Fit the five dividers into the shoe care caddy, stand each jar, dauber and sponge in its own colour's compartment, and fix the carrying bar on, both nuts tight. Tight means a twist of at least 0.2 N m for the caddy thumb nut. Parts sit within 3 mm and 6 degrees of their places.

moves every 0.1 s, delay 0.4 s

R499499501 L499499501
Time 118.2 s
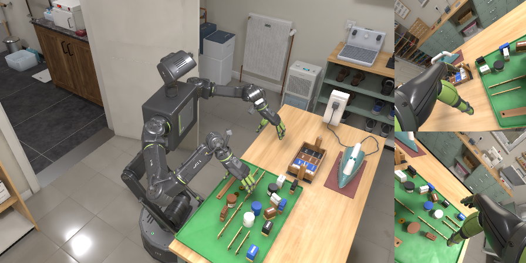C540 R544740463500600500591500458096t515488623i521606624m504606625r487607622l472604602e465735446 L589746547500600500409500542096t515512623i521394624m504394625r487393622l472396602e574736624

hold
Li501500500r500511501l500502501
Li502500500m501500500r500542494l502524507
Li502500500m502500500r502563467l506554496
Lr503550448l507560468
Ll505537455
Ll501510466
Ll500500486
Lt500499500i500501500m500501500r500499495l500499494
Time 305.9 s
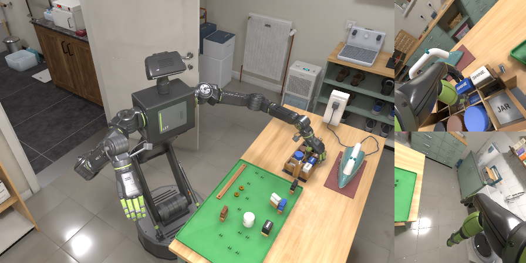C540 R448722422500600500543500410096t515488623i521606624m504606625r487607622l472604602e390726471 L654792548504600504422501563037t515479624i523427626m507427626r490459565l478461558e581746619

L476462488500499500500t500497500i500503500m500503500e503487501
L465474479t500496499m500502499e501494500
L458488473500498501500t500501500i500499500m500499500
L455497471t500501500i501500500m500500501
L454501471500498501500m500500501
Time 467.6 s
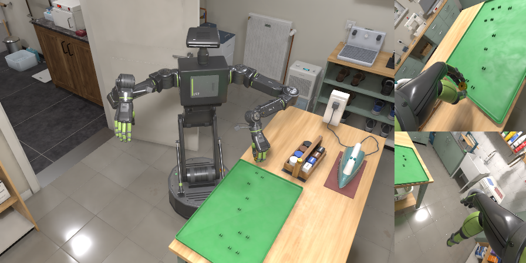C540 R425722521500600500496500400096t515488623i521606624m504606625r487607622l472604602e395725591 L577783543500600501457499590018t515470624i524437625m506438625r490458556l478458551e626733615

L526495512500485500500
L530495513500483500500
L530495514500482500500
L529495514500482500500t500490498
L529495514500482500500
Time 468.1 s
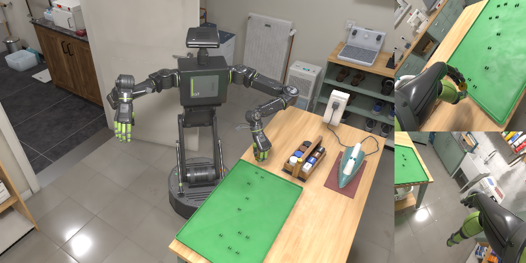C540 R425722521500600500496500400096t515488623i521606624m504606625r487607622l472604602e395725592 L582783545500600501447499585018t516471624i524437625m506438624r490457556l478458551e628733618

L530495514500482500500
L530495514500482500500e506495511
L530495514500482500500e505494510
L529495514500483500500
L529494514500483500500
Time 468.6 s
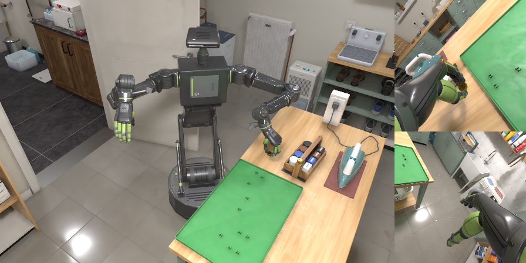C540 R425722521500600500496500400096t515488623i521606624m504606625r487607622l472604602e395725591 L598780552500600500422499562018t516471625i524437625m506438624r490457556l478458551e632732625

L530494514501482500500
L529495514501482500500
L529495514500482499500
L529495514500482499500
L530494514500482500500
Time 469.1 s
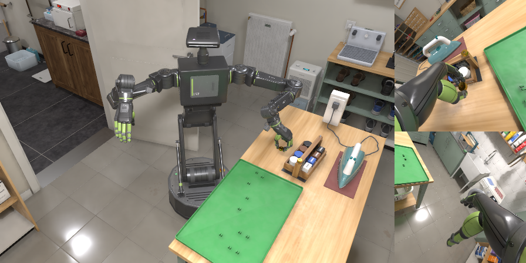C540 R425722521500600500496500400096t515488623i521606624m504606625r487607622l472604602e395725592 L615778559499600500405499532018t516471625i524437625m506438624r490457556l478458551e636730632

L529494514500482500500
L529495514500482500500
L529495514500483500500
L529495514500483500500
L529495514500482500500e502495505
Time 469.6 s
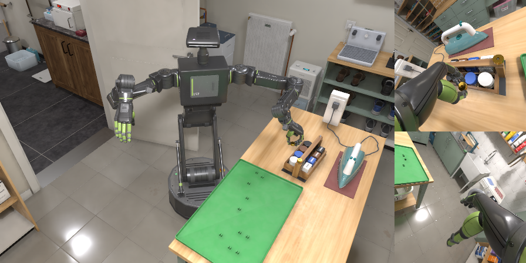C540 R425722521500600500496500400096t515488623i521606624m504606625r487607622l472604602e395725592 L632775566500600500400500498018t516471625i524437625m506438624r490457556l478458551e637729637

L528495514500482500500
L529494514500482499500
L529494514501482499500e501493500
L529494513500482500500
L528494513500483500500t501489497m500503499
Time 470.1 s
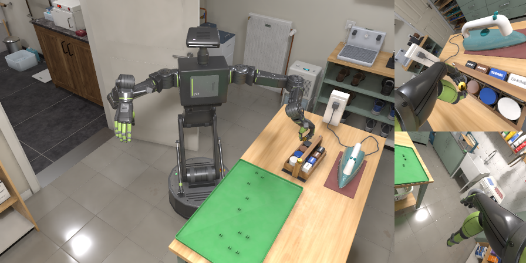C540 R425722521500600500496500400096t515488623i521606624m504606625r487607622l472604602e395725591 L648773574499600500407499464018t516471625i524437625m506438624r490457556l478458551e639728641

L528496514500483500500
L525499513500484500500
L520505510500487500500
L512506507500492499500
L504502503
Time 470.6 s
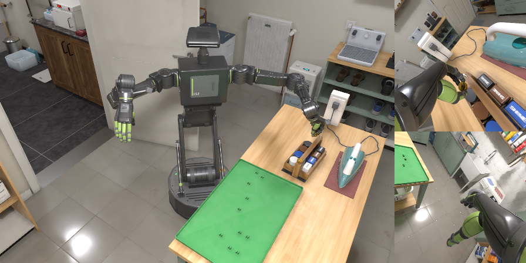C540 R425722521500600500496500400096t515488623i521606624m504606625r487607622l472604602e395725592 L663771580500600500422500437018t516471625i524437625m506438624r490457556l478458551e639726641

hold
L499498501
hold
hold
hold
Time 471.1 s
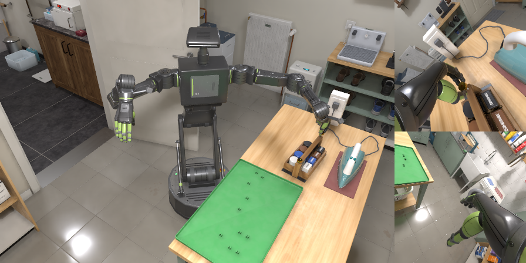C540 R425722521500600500496500400096t515488623i521606624m504606625r487607622l472604602e395725592 L672773585500600500436500423018t516471625i524437625m506438625r490457556l478458551e638725640

L499498501
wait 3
L498502502
L498506502499499501500
L499504502
L500500503
L499499502
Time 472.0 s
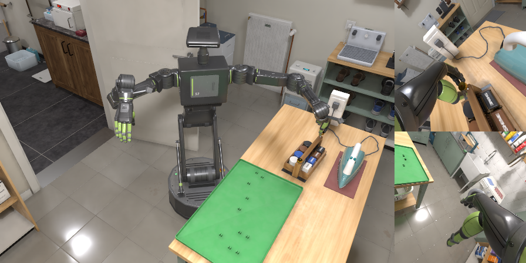C540 R425722521500600500496500400096t515488623i521606624m504606625r487607622l472604602e395725592 L672773585500600500436500423018t516471625i524437625m506438625r490457556l478458551e638725640

L498499501
Le500497499
L499499500
L500498500
L501499501
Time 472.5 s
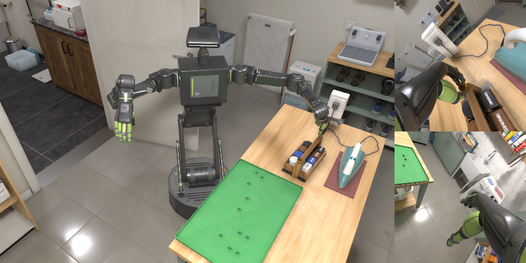C540 R425722521500600500496500400096t515488623i521606624m504606625r487607622l472604602e395725592 L672775585499600499437499423018t516471625i524437625m506438625r490457556l478458551e639726641

hold
L499498502
L499499502
hold
L499500501
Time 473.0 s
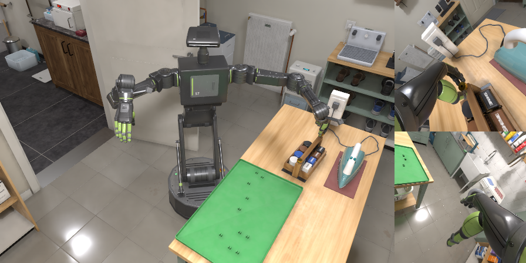C540 R425722521500600500496500400096t515488623i521606624m504606625r487607622l472604602e395725592 L672775585499600499437499423018t516471624i524437625m506438625r490457556l478458551e638725640

L499501501
hold
hold
hold
L499501501
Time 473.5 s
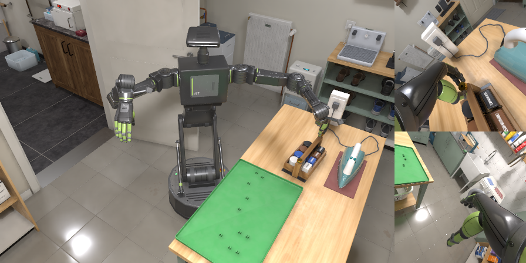C540 R425722521500600500496500400096t515488623i521606624m504606625r487607622l472604602e395725592 L672775585499600499437499423018t516471624i524437625m506438625r490457556l478458551e638725640

L499504501
hold
hold
Lt500488496i498507498
Lt500486496
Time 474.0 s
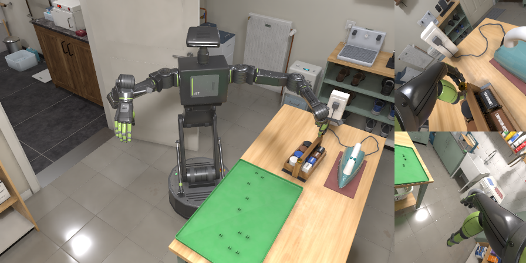C540 R425722521500600500496500400096t515488623i521606624m504606625r487607622l472604602e395725592 L672777585499600499436499423018t516471625i524437625m506438624r490457556l478458551e638726640

L499500501500501500500t500485495i498508498m500504498
L499500501500503500500
L499499502499508500500
L500499502499526500500
L500499502499545499500
L500499502499553498500
L500498502499555499500
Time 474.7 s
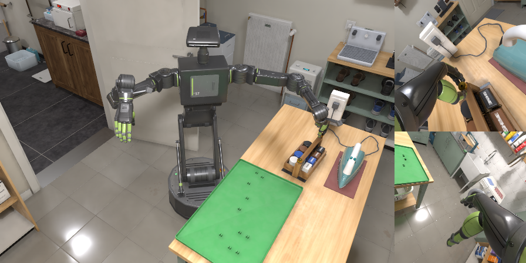C540 R425722521500600500496500400096t515488623i521606624m504606625r487607622l472604602e395725592 L672777585499600499435499424018t516470624i524436625m506438624r490457556l478458551e639726641

L500498501499555499500
L500498501499554499500e497500545
L499498501499552499500
Re500501499 L499498501498549499500e495502530
L499497501498545499500
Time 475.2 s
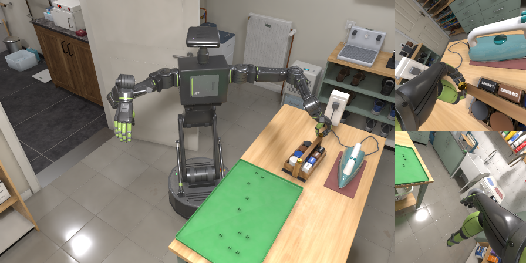C540 R425722521500600500496500400096t515488623i521606624m504606625r487607622l472604602e395725592 L672777585498600499400498503018t516470624i524436626m506438624r490457556l478458551e641725666

L499498501499541499500
L499498501499538499500t499488497i498511497m500506498
L499497501499538500500
L499498501499538500500
L499498501499538499500
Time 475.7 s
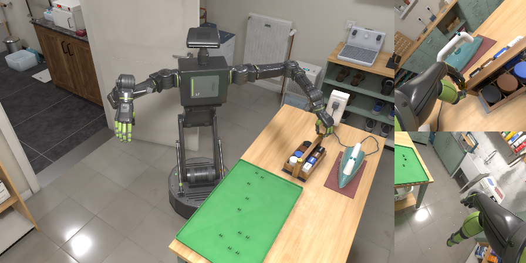C540 R425722521500600500496500400096t515488623i521606624m504606625r487607622l472604602e395725591 L672777585499600500436499577018t516469624i524435626m506437624r490457556l478458551e639725679

L499498501499541499500
L498498501499544500500
L498498501499545500500e503497454
L498499501499546499500
L498499501499543499500t501492498i499508498m500504499
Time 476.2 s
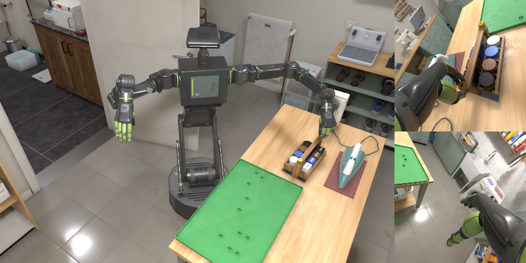C540 R425722521500600500496500400096t515488623i521606624m504606625r487607622l472604602e395725591 L672777585499600500503500600018t515469624i523436626m506437625r490457556l478458551e640726675

L498499501500530499500i499507498
L498499501500517500500t501493498i499505498m500503499e495497470
L498499502500508500500t500497500i500501500m500501500
L499499502500501499500t500500499i500498500m500498500
L499499502501492500500t500502500i500496500m500496500
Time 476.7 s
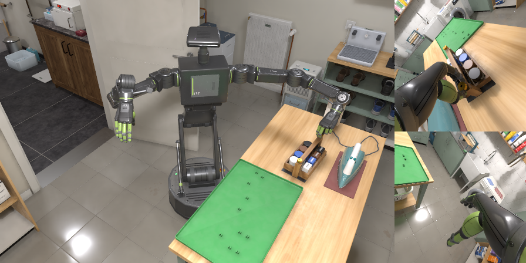C540 R425722521500600500496500400096t515488623i521606624m504606625r487607622l472604602e395724592 L672777585499600499576502565018t514470624i523436626m506437625r490457556l478458551e640726650

L499499502501482500500t500504500i500493500m500494500r500500501
L499498501500468500500t501505500m500494500r500501502l500500503
L500497501500457500500t501503500i500497500m500497500r500502506l501502505
L499497502500453501500r500501504l501503504
L499498501500453501500r500501506l501502504e497503546
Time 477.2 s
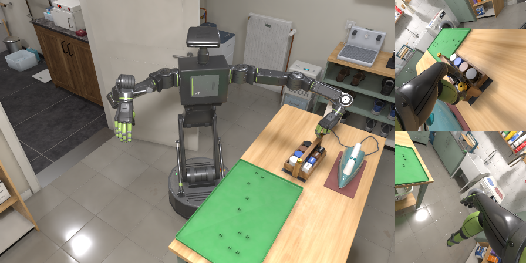C540 R425722521500600500496500400096t515488623i521606624m504606625r487607622l472604602e395724592 L672777585499600499583502556022t514472624i523435626m506435625r490457556l478458551e639725644

L499498501500455501500i500501499r500501505l500500503
L499497500499459500500l500500503
Re499500500 L499497500499462500500e496501518
L498498501500463501500r500500501
L498498501500462501500l500500501
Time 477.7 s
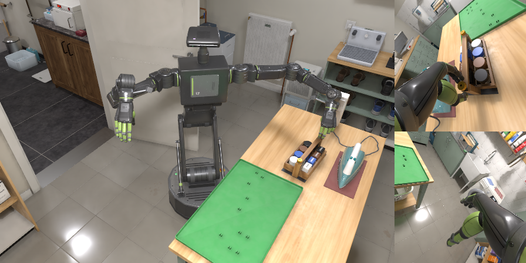C540 R425722521500600500496500400096t515488623i521606624m504606625r487607622l472604602e395725592 L672778585499600500513500599031t515476624i523430626m506430625r490459563l479461557e640726675

L499498501500462501500
L500499500500459501500
L500499500501455501500
L499499500501452501500
L499500500501449501500
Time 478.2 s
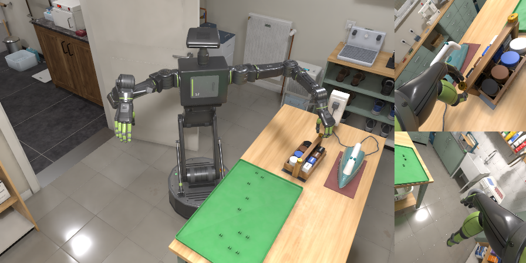C540 R425722521500600500496500400096t515488623i521606624m504606625r487607622l472604602e395725591 L672777585499600500450500587031t515476624i523430625m506430625r490460566l479461559e639725680

L499500501501446501500e503500454
Re500501500 L499499501501445501500
L499500501502445501500
L498501501502445502500
L497499501502454502500
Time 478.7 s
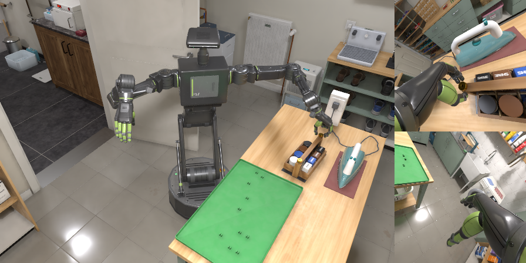C540 R425722521500600500496500400096t515488623i521606624m504606625r487607622l472604602e395724592 L672777585498600498400498508031t515476624i523430625m506430625r490460566l478461560e641726663

L497499501501475501500
hold
hold
hold
hold
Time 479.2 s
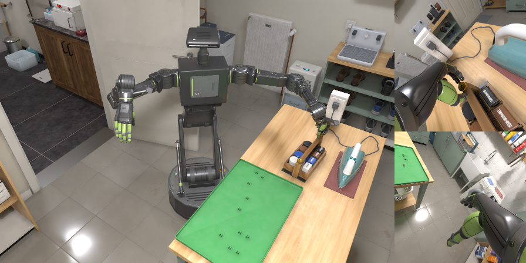C540 R425722520500600500496500400096t515488623i521606624m504606625r487607622l472604602e395725592 L672777584499600499434498425031t515476624i523430625m506430625r490460566l478461560e639729641

Lt500495500i500504500m500504500
L499499500500499500500i500509500
Lm500504500
L499499501500502500500t500496500i500500501m500504500
L499499501500509500500t500501500i500497500m500504500
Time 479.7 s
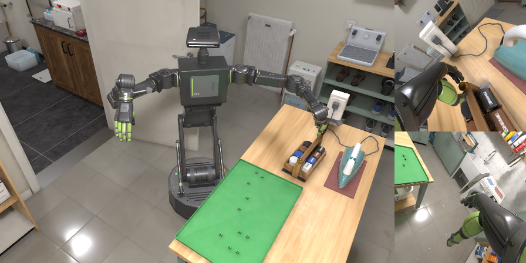C540 R425722521500600500496500400096t515488623i521606624m504606625r487607622l472604602e395725592 L672777585499600499436498423031t515476624i523430625m506430625r490460566l478461560e638729641

L499499501500527500500t500499500i500502500m500499500
L499498502499545499500t501494499i500505499m500501499r500500499l500500499
L500498502499553498500t501490497i499508498m500503498r500500497l501500497
L499497502499554499500t501489497i499508498m500505499
L499497502499554499500t500488497i499508498m500504499r500500497l501499497
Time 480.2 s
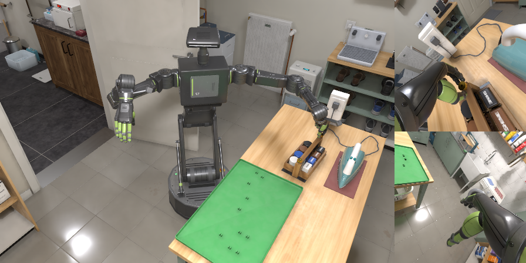C540 R425722521500600500496500400096t515488623i521606624m504606625r487607622l472604602e395725592 L672777585499600499428498430022t515472624i524434626m506437625r490460566l478461560e639729645

L499497501499554499500t500488497r500500497l501500498
L499497501498551499500i498510497m500506498r500500497l500500498
L499497501498547499500r500500497l500500498e496496530
L499497501499544500500r500500497l500500498
L499497501499540500500
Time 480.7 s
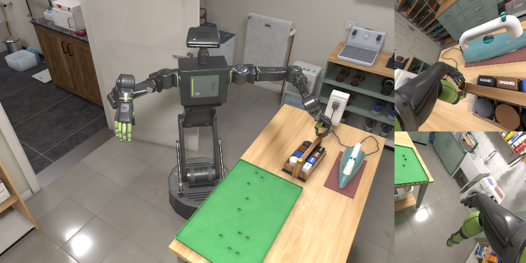C540 R425722521500600500496500400096t515488623i521606624m504606625r487607622l472604602e395725592 L671777585499600500401499513018t516469624i524435626m506437625r490460563l479460557e641726666

L499497501499538500500r499499498l500499498
L499497501499537500500
L499497501498537500500
L499497502499538500500t500489496r500499499l500499499
L498497501499541500500
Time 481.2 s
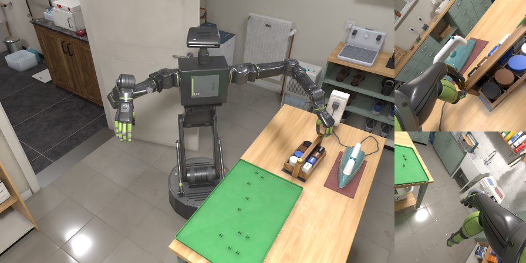C540 R425722521500600500496500400096t515488623i521606624m504606625r487607622l472604602e395725592 L672778585499600500454499589018t515468624i524435626m506437625r491460558l479460553e639723680

L498497501499545500500
L498497501499546500500t500489497r500498499
L498498501499546500500
L498498501499542500500t501493499i499508498m500505498
L498498502500530500500
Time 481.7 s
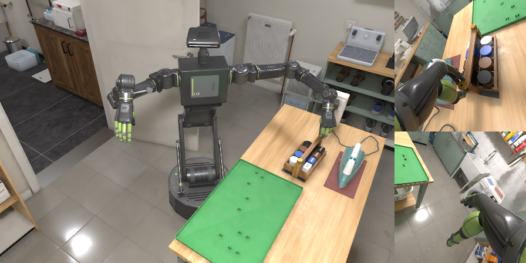C540 R425722521500600500496500400096t515488623i521606624m504606625r487607622l472604602e395725592 L672778585500600499526501596018t515468624i524435626m506436625r490459557l478458551e641725668

L497498502500518499500t501494499i499505499m500504499
L498498502500509499500t500497499i500501499m500501499
L498498502501502500500t500500499i500498500m500498500
L498498502501492500500t500502500i500496500m500496500
L499498502501483500500t501504500i500494500m500495500e506496529
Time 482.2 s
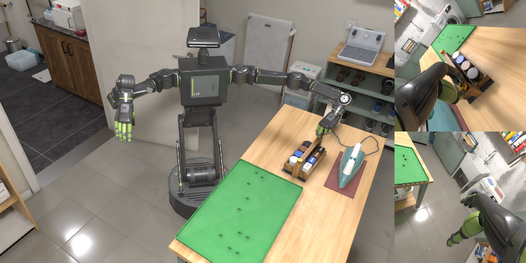C540 R425722520500600500496500400096t515488623i521606624m504606625r487607622l472604602e395725592 L672777585498600498583502556018t514470624i524437626m506437625r490457556l478458551e639728644

L499498502500469500500
L499498501500458501500
L499497501500454501500m500499500r500501502l500500502
L498497501500454501500t501501500r500502506l500501503
L498498501500456501500l500501503
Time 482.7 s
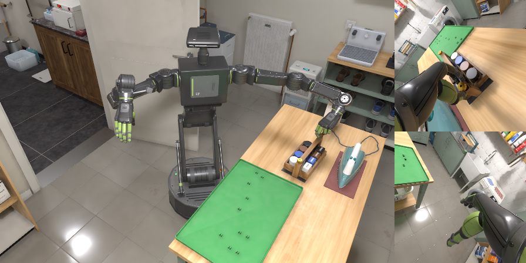C540 R425722521500600500496500400096t515488623i521606624m504606625r487607622l472604602e395725592 L672777585499600500575501566027t513473624i524431625m506432625r490457556l478458551e641727654

L498498500499459501500t501501500i500501500r500501503l501502504
L498498500499461500500r500500502l500501503
L498498500500462500500t500501500r500500502l500500503e498499514
L498498500500463501500r500500502l500500502
L498498500500462501500r500500502
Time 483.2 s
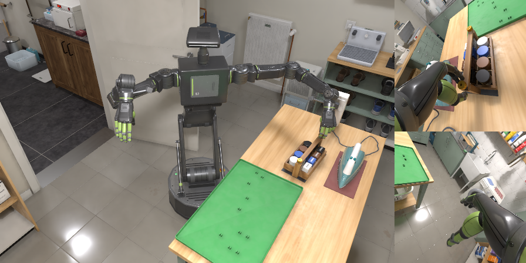C540 R425722521500600500496500400096t515488623i521606624m504606625r487607622l472604602e395725591 L672777586499600501508500600030t514475624i524430625m506430625r490459561l478459554e640724674

L499499501500460501500r500500502l501500501
L499499500500456500500l501500501
L499498500500453500500r500501501
L499499500501449501500r500501501l500501501
L499500500501446502500
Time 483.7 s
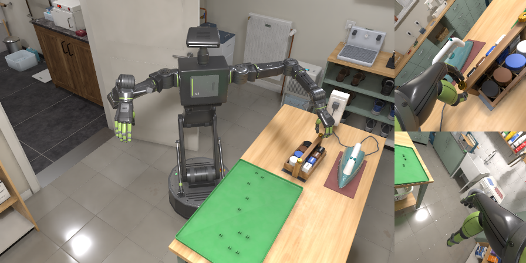C540 R425722521500600500496500400096t515488623i521606624m504606625r487607622l472604602e395725591 L671777585498600500440499580030t515476624i524431625m506430625r490459564l478460558e639723680

L499500500501445502500
L499500501502445502500
L498500501502445502500e494506448
L498500501502450501500
L498498501502471501500
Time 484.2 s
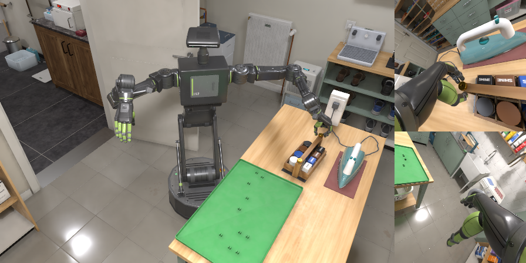C540 R425722521500600500496500400096t515488623i521606624m504606625r487607622l472604602e395725591 L672777585499600498400498491030t515476624i524431625m506430625r490460566l479461560e641727658

L498499501501491501500
hold
hold
L499499501500500500500t500496500i500505500m500505500
hold
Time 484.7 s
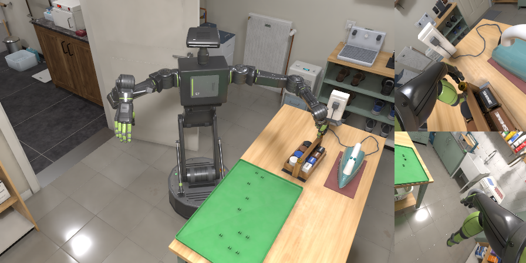C540 R425722520500600500496500400096t515488623i521606624m504606625r487607622l472604602e395725592 L672777584499600499436499423030t515476624i524431625m506430625r490460566l479461560e638729641

L499499500500502500500t500496500i499505500m500505500
L499499501500508500500t500497500i499505500m500505500
L500499502499527499500t500497500i500501500
L500498501499545499500t500501500i500502499m500500499
L499498501499553499500t500495499i500504499m500501499r500500499l500500499
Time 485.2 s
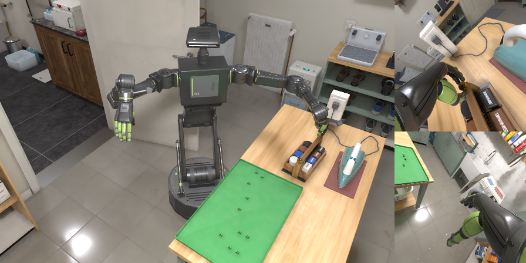C540 R425722521500600500496500400096t515488623i521606624m504606625r487607622l472604602e395725592 L671777585499600499436499423023t515473624i524434626m506435625r490460566l479461560e638729641

L499498502499554499500t501490497i499507498m500504498r500500497l501500497
L499498502499555499500t501486496i499508498m500506498
L499497501499554499500i498509497r500500497l501499497
L499497500499550499500i498510497m500505498r500500497l501500497e496493537
L498497500498547499500r500500497l500500498
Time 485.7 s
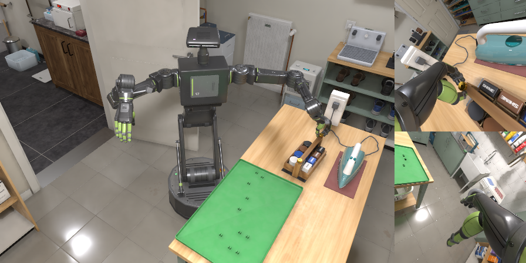C540 R425722521500600500496500400096t515488623i521606624m504606625r487607622l472604602e395725592 L672777585499600499404498472021t515472624i524435626m506437625r490460566l479461560e641728656

L498497501498543500500m500506498r500500497l500500498
L498497501499539500500r500500497l500500498
L498497501499537500500
L498497501499537500500r500499498l500499498
L498497501499537500500
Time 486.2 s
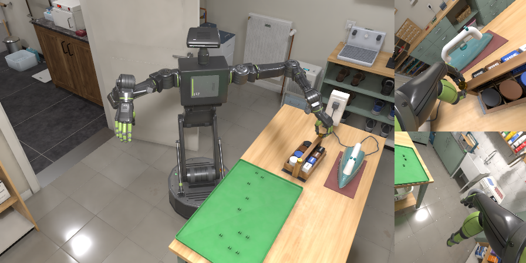C540 R425722521500600500496500400096t515488623i521606624m504606625r487607622l472604602e395725591 L672778585499600500430499571017t515469623i524435626m506438625r490460560l479461555e639723679

L498497501499537500500
L497497501499541500500r499499499l500499499
L497497501499545500500
L497498501499546500500
L497498501500545500500r500498499l500499500
